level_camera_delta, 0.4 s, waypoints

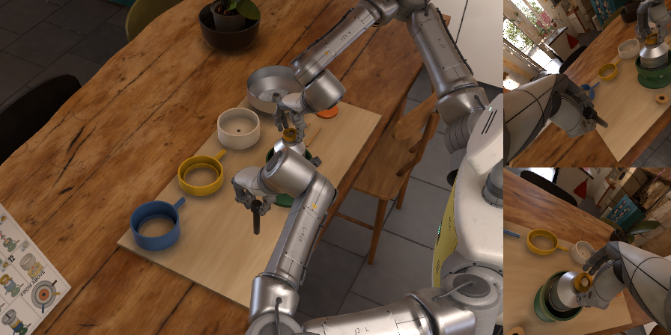R 90 1153 1229, 2 100 0, -57 1 82, 48, tips 13 19 134, 26 83 135, 6 83 135, -11 43 71. L -3 1092 923, 0 100 0, 71 0 -70, 20, tips 15 -30 134, 26 -67 136, 7 -66 135, -11 -47 60. Base. Camera 1396, -1 72 69, 100 1 0

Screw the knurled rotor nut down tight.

R500500500499403500493t500506500i500497500m500497499r501500500 L500500501500500500485t498479493i498511496m499509496r500501500 B500500500
